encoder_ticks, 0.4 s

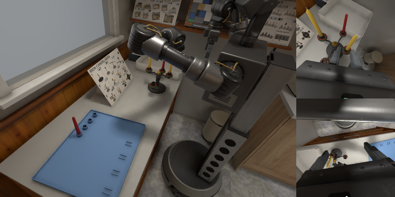R joints 153 3 -84 124 -47 52 -138, 209 14 462, 0 0 -100, -26 97 0, 110. L joints 106 16 -93 129 -54 -24 -39, 442 -59 310, 35 -62 -70, -87 -49 0, 29. Torso joints 765. Base. Camera 73 863 766, 37 -67 -64, -84 -54 8
3790,2086,1097,3462,1515,2643,477,110,3252,2229,995,3520,1430,1779,1601,29,765,0,0,2048

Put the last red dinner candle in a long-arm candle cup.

3790,2086,1097,3463,1515,2643,478,110,3224,2404,986,3521,1460,1832,1472,29,765,0,0,2048
